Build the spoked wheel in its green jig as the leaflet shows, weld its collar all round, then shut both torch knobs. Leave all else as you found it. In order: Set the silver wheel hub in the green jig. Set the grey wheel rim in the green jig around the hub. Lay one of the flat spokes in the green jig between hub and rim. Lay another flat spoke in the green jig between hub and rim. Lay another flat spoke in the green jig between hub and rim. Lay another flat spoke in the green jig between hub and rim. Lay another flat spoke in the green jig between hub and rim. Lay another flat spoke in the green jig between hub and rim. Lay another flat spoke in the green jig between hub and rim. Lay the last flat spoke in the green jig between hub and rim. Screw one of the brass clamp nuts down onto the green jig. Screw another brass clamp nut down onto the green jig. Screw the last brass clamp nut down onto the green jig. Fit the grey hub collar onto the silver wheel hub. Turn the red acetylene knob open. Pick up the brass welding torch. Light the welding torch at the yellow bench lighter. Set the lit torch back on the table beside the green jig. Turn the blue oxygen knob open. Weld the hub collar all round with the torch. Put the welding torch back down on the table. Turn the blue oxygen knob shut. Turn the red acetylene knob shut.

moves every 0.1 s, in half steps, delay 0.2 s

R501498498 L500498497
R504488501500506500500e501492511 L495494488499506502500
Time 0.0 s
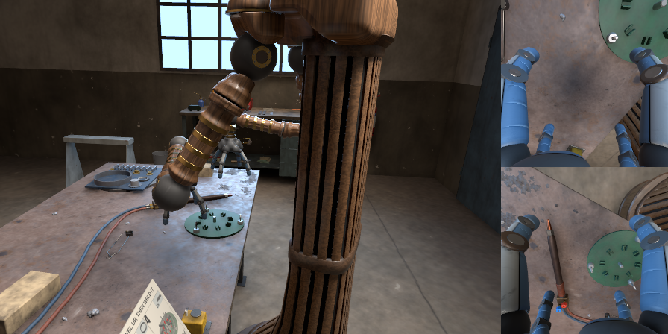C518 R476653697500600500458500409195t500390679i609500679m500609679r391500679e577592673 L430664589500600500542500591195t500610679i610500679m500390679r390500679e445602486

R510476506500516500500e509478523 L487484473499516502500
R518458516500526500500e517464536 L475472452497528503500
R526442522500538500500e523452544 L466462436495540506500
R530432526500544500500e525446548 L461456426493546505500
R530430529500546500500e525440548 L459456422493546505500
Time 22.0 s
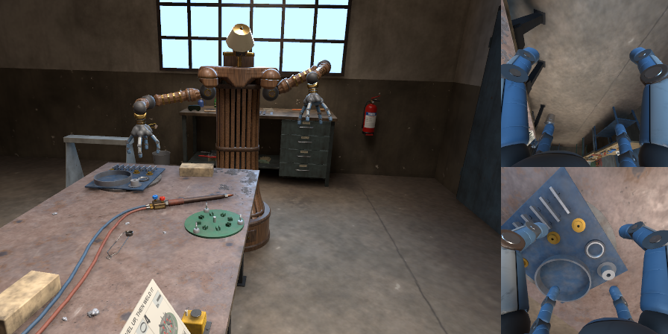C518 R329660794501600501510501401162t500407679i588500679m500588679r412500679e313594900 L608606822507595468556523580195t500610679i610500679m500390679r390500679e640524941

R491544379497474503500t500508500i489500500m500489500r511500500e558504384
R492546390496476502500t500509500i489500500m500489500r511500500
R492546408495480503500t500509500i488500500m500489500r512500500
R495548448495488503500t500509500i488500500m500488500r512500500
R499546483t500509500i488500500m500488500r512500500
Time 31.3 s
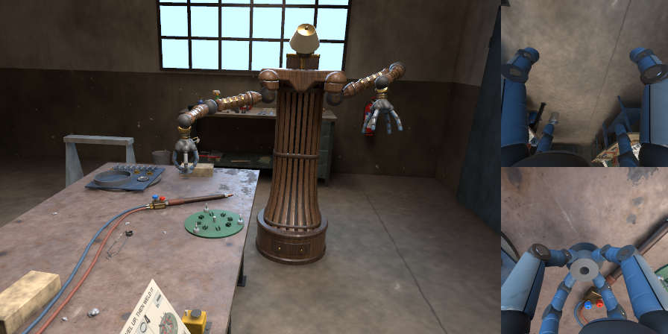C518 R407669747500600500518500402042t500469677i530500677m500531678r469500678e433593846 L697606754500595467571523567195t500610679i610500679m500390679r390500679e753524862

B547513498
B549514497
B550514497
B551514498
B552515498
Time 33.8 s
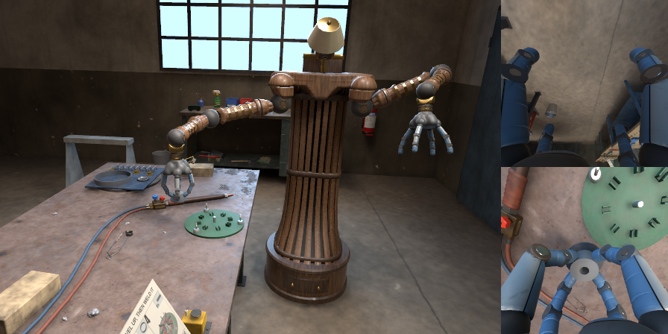C518 R415669647500600500515500401042t500469677i530500677m500531678r469500678e444593748 L705606644499595468573523564195t500610679i610500679m500390679r390500679e765524753

hold
R526498501500508500500
R551502502500516500500
R584508504500526500500
R611512503500536500500e502526510
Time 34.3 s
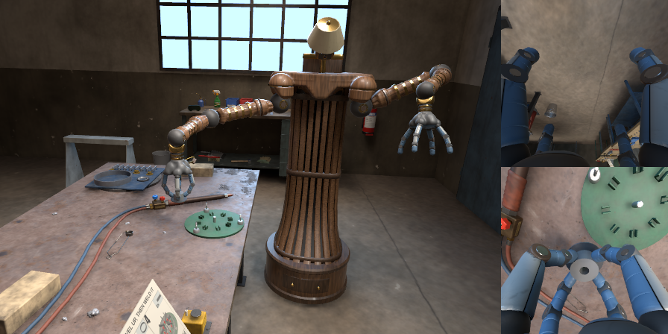C518 R417670648500600500512500401042t500469677i530500677m500531678r469500678e444593749 L705606644499595468573523564195t500610679i610500679m500390679r390500679e765524753

R626516504500540500500e505526504
R628516502500542500500e508528497
R616522503500538497500e512532489
R598526503500530497500e515532486
R556536503501518498500e515530486
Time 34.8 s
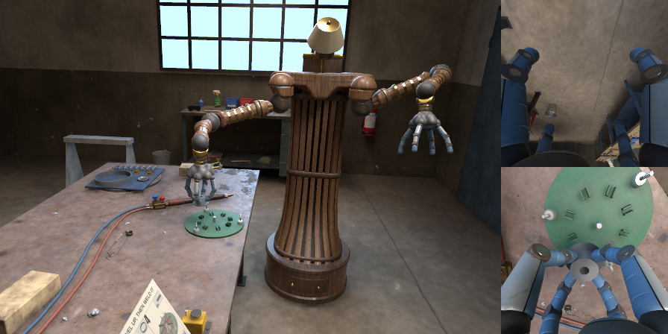C518 R446675647499600500479499402042t500469677i530500677m500531678r469500678e444601752 L705606644499595468573523564195t500610679i610500679m500390679r390500679e765524753

R520542501e512524489
R502534501e509520492
R500520503498500499500e505512497
R500506503t500520489i472500485m498469482
hold
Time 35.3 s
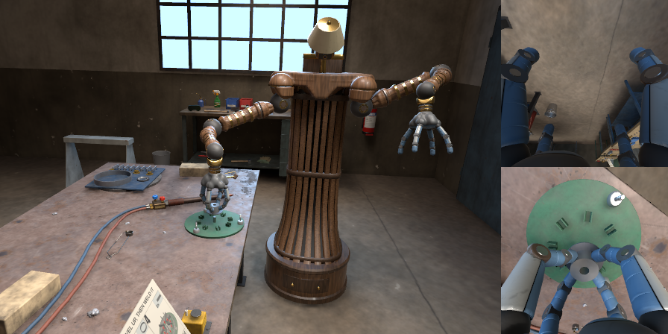C518 R459685647499600501465500406042t500469677i530500677m500531678r469500678e447608751 L705606644499595468573523564195t500610679i610500679m500390679r390500679e765524753

hold
hold
Rr533500480
hold
R500496503
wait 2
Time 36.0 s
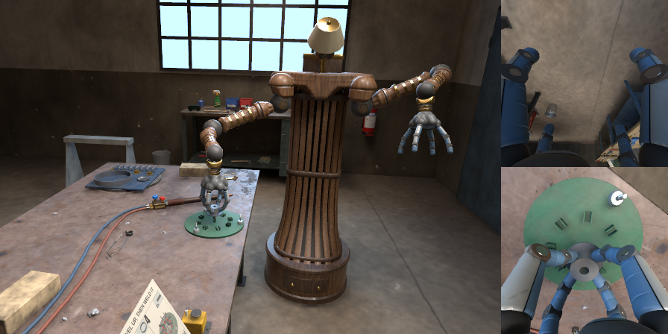C518 R459687647500600500465500406042t500469677i530500677m500531678r469500678e447609751 L705606644499595468573523564195t500610679i610500679m500390679r390500679e765524753

hold
R500506503
R499518504
R499520504
R499516502
R500514500
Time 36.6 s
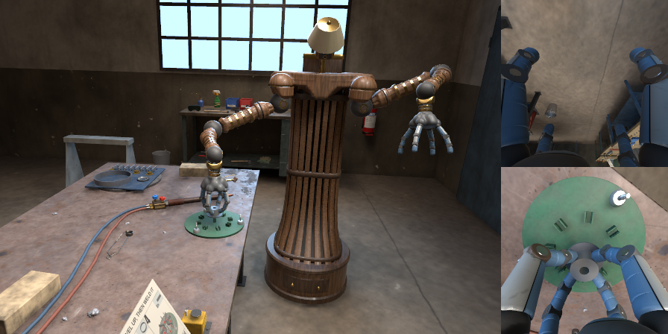C518 R459690648500600500465500406042t500469677i530500677m500531678r469500678e448610751 L705606644499595468573523564195t500610679i610500679m500390679r390500679e765524753

R502516501
R500520503
R500520503t499521489i471500484m499468481r533501480
R500518503e504504493
R500514503
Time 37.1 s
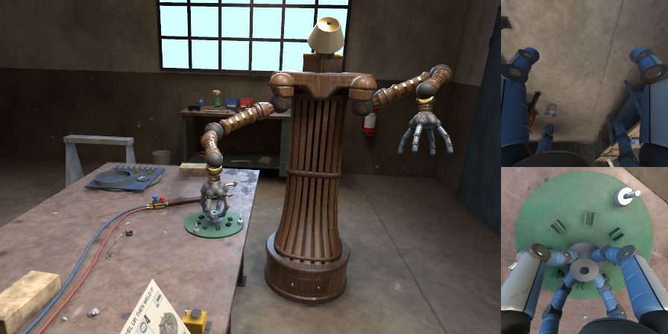C518 R459696648500600500465500406042t500469677i530500677m500531678r469500678e449614751 L705606644499595468573523564195t500610679i610500679m500390679r390500679e765524753

R500504500
hold
hold
hold
R500502503t500511495i485500493m499483492r518501491
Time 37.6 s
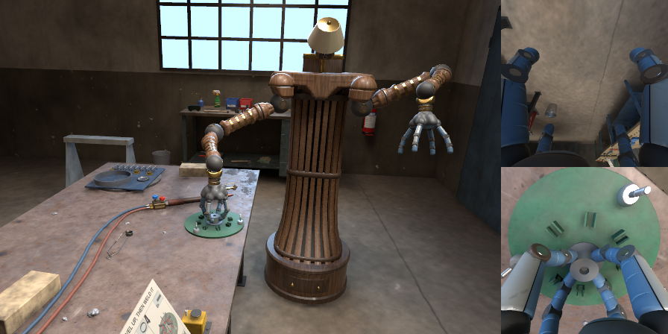C518 R459700648500600500465500406042t500469677i530500677m500531677r469500678e450615751 L705606644499595468573523564195t500610679i610500679m500390679r390500679e765524753

Rt500501500i499500500m500499500r501500500
Rt500499500i501500500m500501500r499500500
Rt500498500i501500500m500501500r499500500
Rt500498499i502500499m500501499r499500499
Rt500498500i502500500m500502500r498500500
Rt500491500i509500500m500509500r491500500
Rt500492501i509500501m500509501r491500501
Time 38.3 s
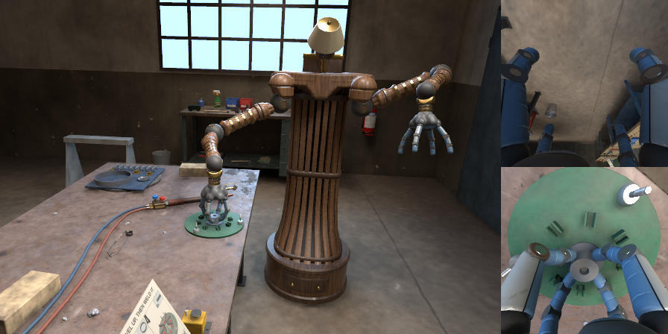C518 R459700648500600500465500406047t500466678i533500678m500533678r466500678e450615751 L705606644499595468573523564195t500610679i610500679m500390679r390500679e765524753

Rr493500501
hold
hold
R500498500
Rt500499500
hold
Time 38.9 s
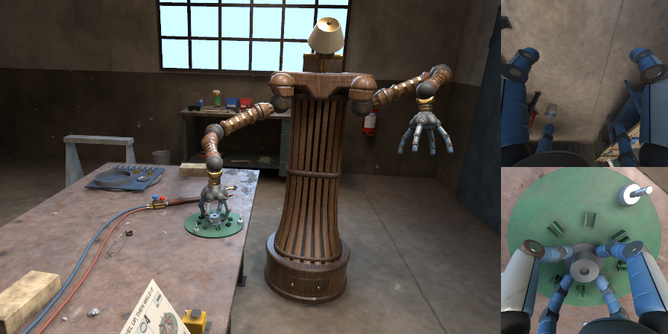C518 R459700648500600500465500406064t500458678i542500678m500542679r457500679e450615751 L705606644499595468573523564195t500610679i610500679m500390679r390500679e765524753

hold
R500476503t500494500i507500500m500507500r494500500
R499454504t500488500i512500500m500512500r488500500
R494430513500504500500t500484500i517500500m500517500r484500500e485468505
R486416528501508498500t500483500i518500500m500518500r482500500e477460520
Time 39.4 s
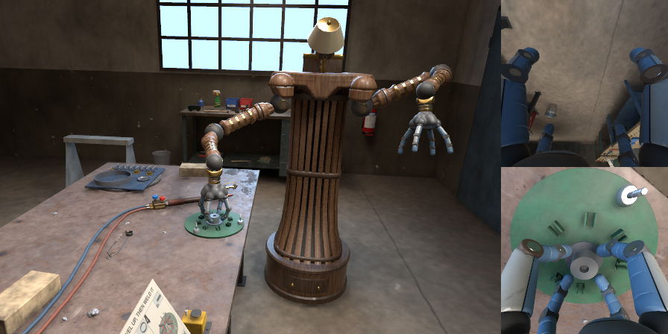C518 R459697648500600500465500406072t500454678i545500678m500545679r455500679e449615751 L705606644499595468573523564195t500610679i610500679m500390679r390500679e765524753

R473424553501514498500t500483500i519500500m500518500r481500500e474470546
R460440574500520500500t500483500i519500500m500518500r481500500e472480566
R455452583500524500500t500482500i519500500m500519500r481500500e474486576
R454456584501526498500t500482500i518500500m500519500r482500500e479488577
R454458584501524498500t500482500i518500500m500519500r482500500e483488578
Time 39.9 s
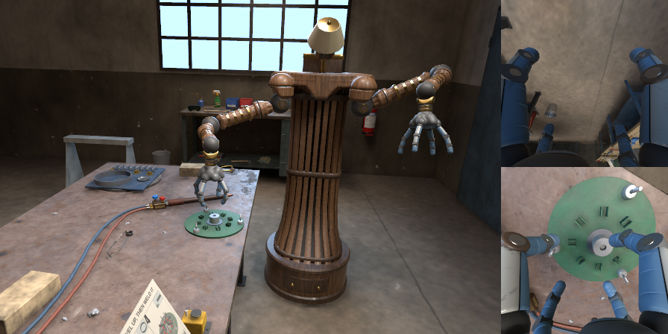C518 R452678660499600499453499412125t500427679i572500679m500572679r428500679e443607763 L705606644499595468573523564195t500610679i610500679m500390679r390500679e765524753

R456460581501522498500t500483500i518500500m500518500r482500500e487488573
R468468565501518498500t500485501i518500500m500518500r482500500
R479478543503514500500t500485501i518500500m500517500r482500499
R490488521t500491501i512500500
R496496507t500493500
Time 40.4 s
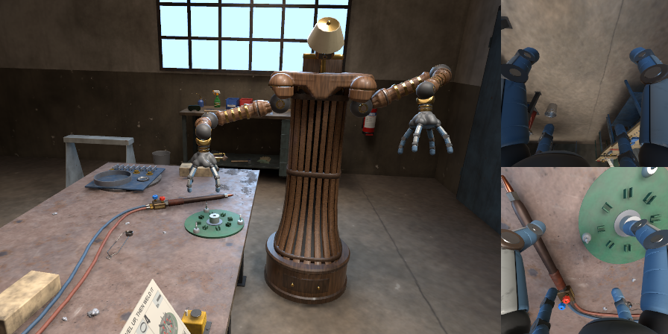C518 R442668681499600499435499424188t500397680i604500679m500604679r396500679e438603786 L705606645499595468573523564195t500610679i610500679m500390679r390500679e765524753

Rt500495499m500501500
Rt500498499
hold
Rt500497497i504500497m500505497r496500498
Rt500486491i514500492m500514492r486500493
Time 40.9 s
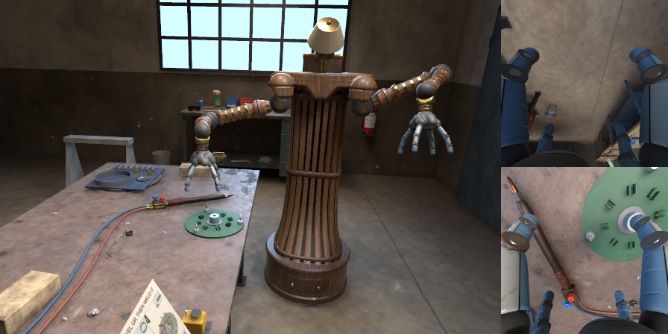C518 R441667682500600500435500424195t500389679i610500679m500610679r390500679e438603786 L705606644499595468573523564195t500610679i610500679m500390679r390500679e765524753

Rt500478485i523500487m500523487r477500487
Rt500477483i524500485m500524485r477500485
Rt500485488r484500489
Rt500494494
hold
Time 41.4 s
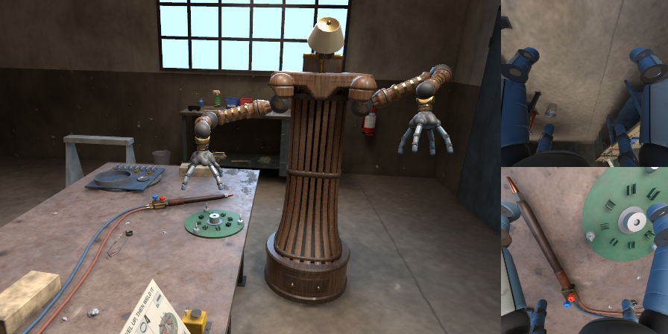C518 R441667682500600500435500424195t500366662i633500665m500633666r367500666e438603786 L705606644499595468573523564195t500610679i610500679m500390679r390500679e765524753

Rt500501500
hold
B496499500
B489497500
B480494501
R499496507498500499500 B473491502
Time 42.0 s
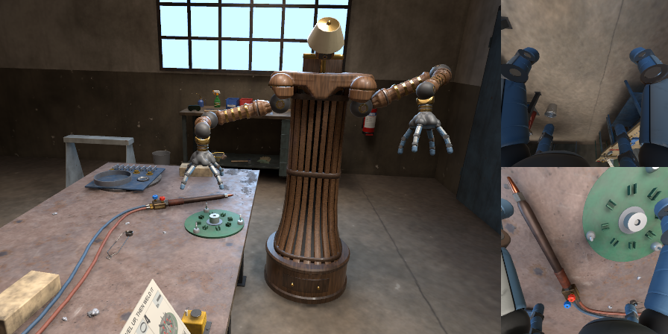C518 R441668683499600501435500424195t500363659i637500662m500638662r362500662e438603787 L705606645499595468573523564195t500610679i610500679m500390679r390500679e765524753

B466489502
B459487501
B452486502
B448484503
B444482503
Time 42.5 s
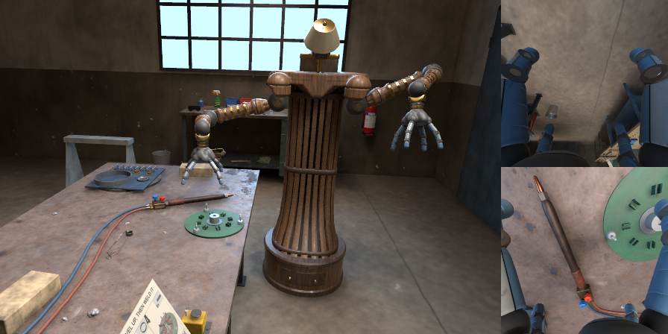C518 R439667701500600500435500424195t500363659i637500662m500638662r362500662e436603803 L703606665499595468573523565195t500610679i610500679m500390679r390500679e762524771

B439481502
B436481502
B435480503
B434479503
B434480503
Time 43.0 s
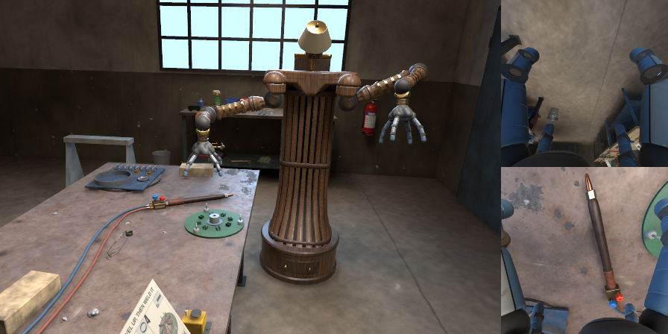C518 R435667734500600500436500423195t500363659i637500662m500638662r362500662e431603834 L700606700499595468572523566195t500610679i610500679m500390679r390500679e758524806

B435480503
R502498501 B437480503
B440481503
B444483503
B448484502
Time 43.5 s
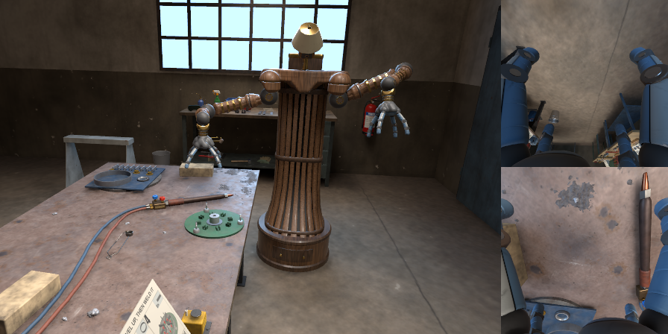C518 R431667769500600500437500422195t500363659i637500662m500638662r362500662e426603870 L696606739500595467571523566195t500610679i610500679m500390679r390500679e753524845

B454486502
B460488502
B467490501
B474492501
B482494501
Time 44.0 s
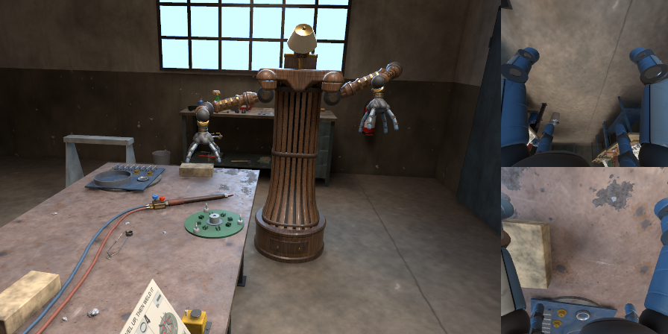C518 R427667796500600500438500422195t500363659i637500662m500638662r362500662e421603900 L692606768500595467571523567195t500610679i610500679m500390679r390500679e748524878

B490497501
B496498500
B499494501
B499487503
B497479506
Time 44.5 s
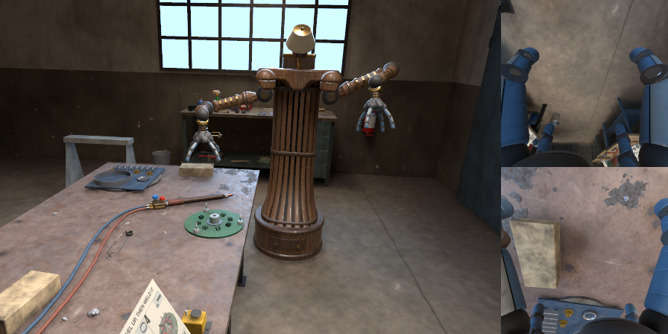C518 R426667801500600500438500422195t500363659i637500662m500638662r362500662e420603905 L692606773500595468570523567195t500610679i610500679m500390679r390500679e747524883

B496472507
B495464508
B494458510
B493452512
B493448513
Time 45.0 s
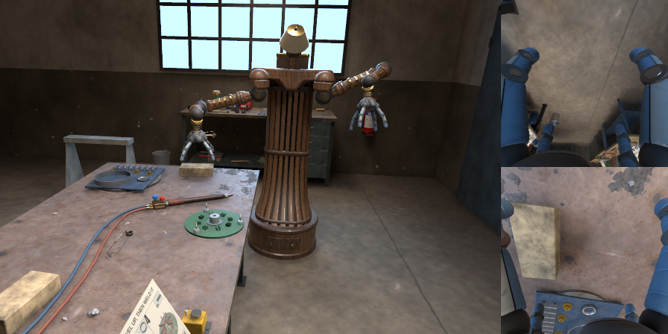C518 R415667801500600500440500420195t500363659i637500662m500638662r362500662e408603905 L681606780501595468569523569195t500610679i610500679m500390679r390500679e735524891

B493443514
B492440515
B491437515
B491435516
B491433516
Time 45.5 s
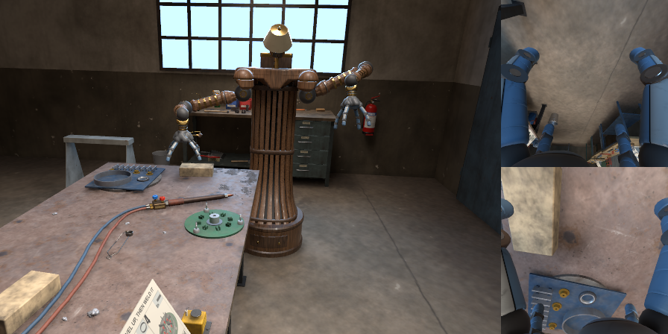C518 R389667799500600500445500417195t500363659i637500662m500638662r362500662e373603902 L656606794503595468565523573195t500610679i610500679m500390679r390500679e701524909

B492434516
B492435516
B492437516
B492439515
B492443514
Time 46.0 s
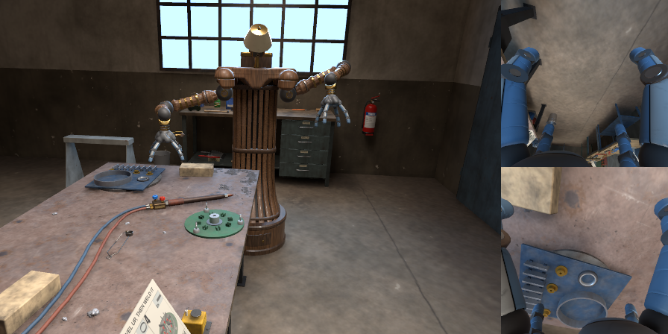C518 R364667796500600500449500414195t500363659i637500662m500638662r362500662e346603898 L630606806505595468560523576195t500610679i610500679m500390679r390500679e673524921

B492448513
B493453511
B494459510
B495465509
B496472507
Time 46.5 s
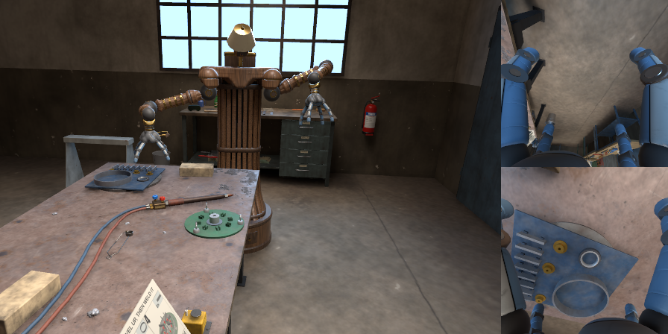C518 R342667792500600500454500411195t500363659i637500662m500638662r362500662e318603893 L607606815507595468557523579195t500610679i610500679m500390679r390500679e643524934

B498479505
B499487503
hold
hold
hold
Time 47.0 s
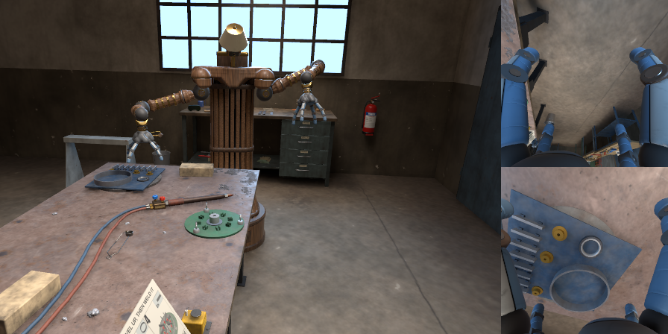C518 R333668790500600500456500410195t500363659i637500662m500638662r362500662e305603890 L598606819507595468555523580195t500610679i610500679m500390679r390500679e629524938

hold
hold
hold
hold
hold
